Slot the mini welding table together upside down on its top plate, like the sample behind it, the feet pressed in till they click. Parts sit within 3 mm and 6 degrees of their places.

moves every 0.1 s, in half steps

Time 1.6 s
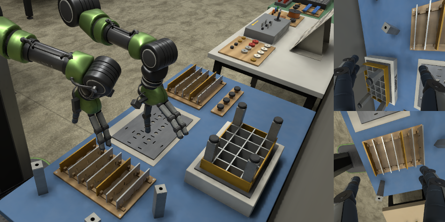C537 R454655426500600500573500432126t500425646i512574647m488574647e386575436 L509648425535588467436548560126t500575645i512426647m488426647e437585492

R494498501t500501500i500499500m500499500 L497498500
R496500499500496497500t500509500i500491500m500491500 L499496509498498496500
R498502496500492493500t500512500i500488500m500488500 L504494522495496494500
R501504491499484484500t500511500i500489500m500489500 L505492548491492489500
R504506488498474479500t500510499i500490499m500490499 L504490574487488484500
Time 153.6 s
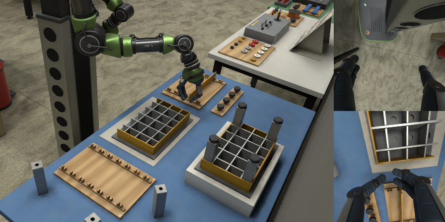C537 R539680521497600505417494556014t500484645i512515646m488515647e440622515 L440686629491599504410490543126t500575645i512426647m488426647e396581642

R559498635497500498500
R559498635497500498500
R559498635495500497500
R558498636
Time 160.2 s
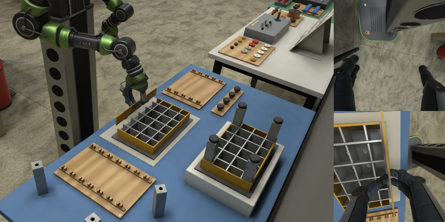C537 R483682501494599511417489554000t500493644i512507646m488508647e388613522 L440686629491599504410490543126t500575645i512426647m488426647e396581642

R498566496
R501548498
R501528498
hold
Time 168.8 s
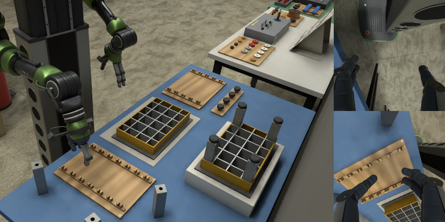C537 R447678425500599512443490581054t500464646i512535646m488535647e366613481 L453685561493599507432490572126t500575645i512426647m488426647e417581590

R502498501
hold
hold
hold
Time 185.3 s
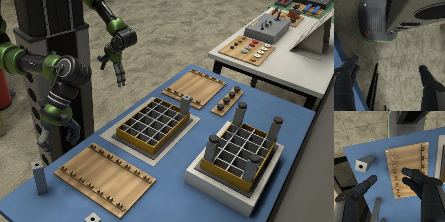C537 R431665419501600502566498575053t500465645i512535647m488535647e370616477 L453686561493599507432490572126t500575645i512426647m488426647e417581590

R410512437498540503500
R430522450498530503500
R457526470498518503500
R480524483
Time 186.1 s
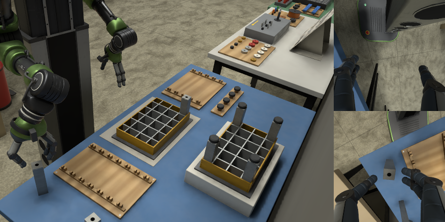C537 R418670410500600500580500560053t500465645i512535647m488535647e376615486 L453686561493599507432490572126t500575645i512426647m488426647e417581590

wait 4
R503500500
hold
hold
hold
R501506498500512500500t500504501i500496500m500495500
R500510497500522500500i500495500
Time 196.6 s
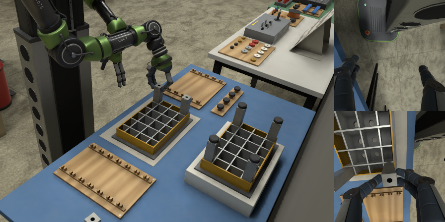C537 R507674527498600502417497555028t500477645i512522647m488522647e427616480 L453686561493599507432490572126t500575645i512426647m488426647e417581590

R498464499t500497500i500504500m500504500
R498456499t500488500i500512500m500512500
R495456494500502500500
R480462469500510500500t500491500
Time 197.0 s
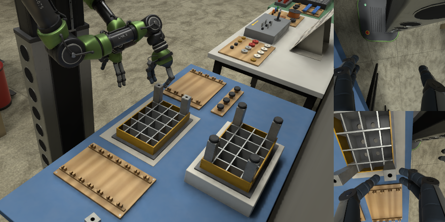C537 R507668527498600502417497555046t500468645i512531647m488531647e426616480 L453686561493599507432490572126t500575645i512426647m488426647e417581590

R459472440500520500500t500496500m500504499
R440484409500530500500
R425492391500538500500
R420498380500542500500
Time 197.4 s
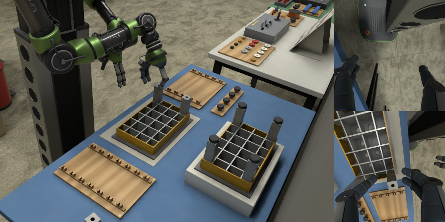C537 R499665515499600503425498566053t500464645i512535647m488535646e419619473 L453686561493599507432490572126t500575645i512426647m488426647e417581590

R421500376499544502500
R426500372499544502500
R434500368497544500500
R442500364497544500500
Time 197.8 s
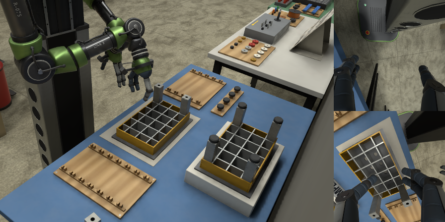C537 R487665495500600503443497582054t500464645i512535647m488535646e406622462 L453686561493599507432490572126t500575645i512426647m488426647e417581590

R450500359497544500500
R461502357499544502500
R468502355499544502500
R475502355499544502500
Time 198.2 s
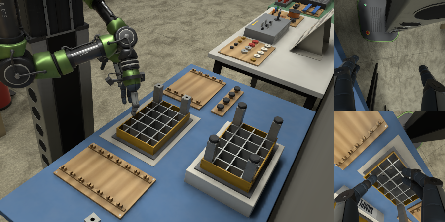C537 R480665473500600503465497594054t500464645i512535647m488535646e395622456 L453686561493599507432490572126t500575645i512426647m488426647e417581590

R478500355497544500500
R480500354497544500500
R480500354496544502500
R480502354497542500500
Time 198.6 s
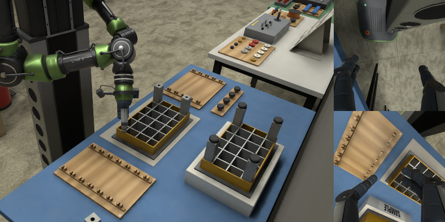C537 R476665449500600503489497599054t500464645i512535647m488535646e390622457 L453686561493599507432490572126t500575645i512426647m488426647e417581590

R482500352497542500500
R482500352497542500500
R483500351497544500500
R483502351496544502500
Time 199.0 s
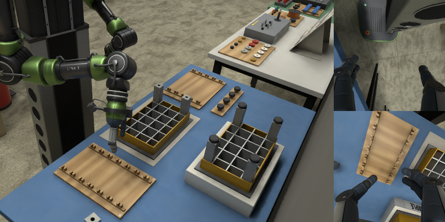C537 R473665426500600503513497599054t500464645i512535647m488535646e392622460 L453686561493599507432490572126t500575645i512426647m488426647e417581590

R483502351496544502500
R482500352496542502500
R482500352497542500500
R482500352497544500500
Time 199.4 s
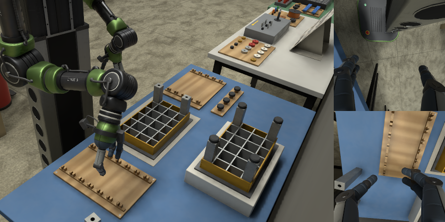C537 R470665403500600502536498593054t500464645i512535647m488535646e401622458 L453686561493599507432490572126t500575645i512426647m488426647e417581590

R483500351497544500500
R483500351497544500500
R483500354497542500500
R484508374497536500500
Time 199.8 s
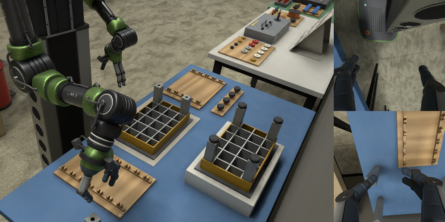C537 R467665379501600501558499582054t500464645i512535647m488535646e412621448 L453686561493599507432490572126t500575645i512426647m488426647e417581590

R487518400497528500500
R492524438499518502500
R497524469
hold
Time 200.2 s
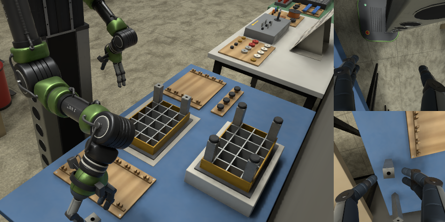C537 R466669366500600501568499574054t500464645i512535647m488535646e417619440 L453685561493599507432490572126t500575645i512426647m488426647e417581590

hold
hold
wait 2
R499500502
R500500503
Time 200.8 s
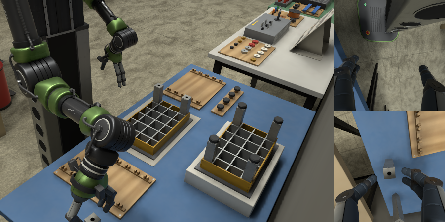C537 R466670366500600501568500573054t500464645i512535647m488535646e418619440 L453686561493599507432490572126t500575645i512426647m488426647e417581590

hold
hold
hold
hold
R499514502t500505500i500495500m500495500
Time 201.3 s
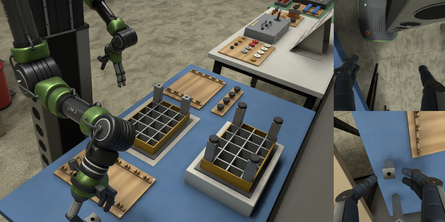C537 R466670366500600501568500573054t500464645i512535647m488535646e418619440 L453686561493599507432490572126t500575645i512426647m488426647e417581590

R497528500498500499500
R497538500t500505500i500495500
R497536500t500505500i500495500m500495500
R499528502t500505500i500495500m500495500
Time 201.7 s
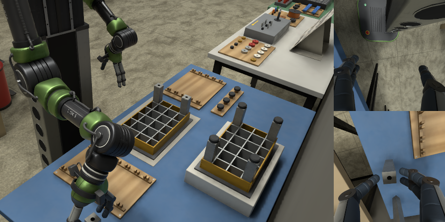C537 R466675366500600500568500574042t500471645i512529647m488530646e417619441 L453686561493599507432490572126t500575645i512426647m488426647e417581590

R499518502t500505500i500495500m500495500
Rt500505500i500495500m500495500
R500504500t500505500i500495500m500495500
Rt500505500i500495500m500495500
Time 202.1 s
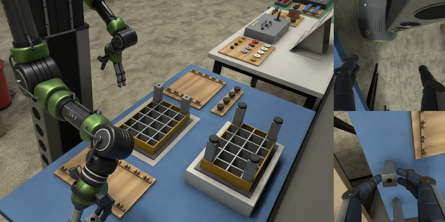C537 R466677366500600500568500573030t500477645i512523647m488524646e417619441 L453686561493599507432490572126t500575645i512426647m488426647e417581590

Rt500505500i500495500m500495500
Rt500499500i500495500m500495500
Rt500505498i500496498m500497499
Rt500516494i500488496m500489496
R500494500t500527488i500482493m500483493
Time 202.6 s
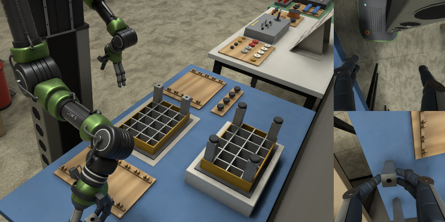C537 R466677366500600500568500573026t500478645i512521646m488521646e417619441 L453686561493599507432490572126t500575645i512426647m488426647e417581590

R500464503t500528487i500479492m500480492
R501430508499496502500i500478491m500479492
R502404528500488503500
R505400552502478504500
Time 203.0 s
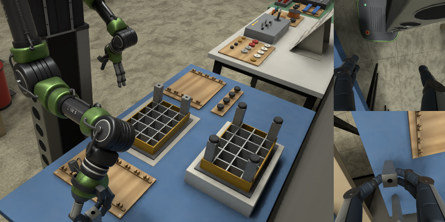C537 R466669367500600500566500575024t500480644i512521646m488521646e417619441 L453685561493599507432490572126t500575645i512426647m488426647e417581590

R508420579503466502500
R510446597505458503500
R512472609505452503500
R511486613505450506500
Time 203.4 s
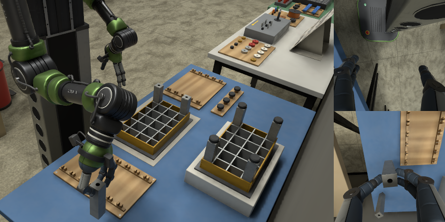C537 R467659381498600501550500587024t500480644i512521646m488521646e412621449 L453686561493599507432490572126t500575645i512426647m488426647e417581590

R513494614505450506500
R513498614507450505500
R513500614505450503500
R513500614505450503500
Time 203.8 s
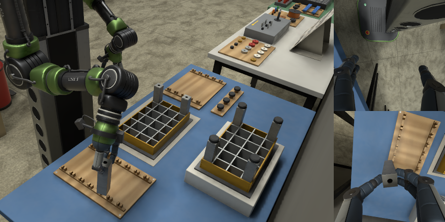C537 R470658400494600503523499597024t500480644i512521646m488521646e404622456 L453686561493599507432490572126t500575645i512426647m488426647e417581590

R513500614505450503500
R513498614507450505500
R513498614507448505500
R513500614507448505500
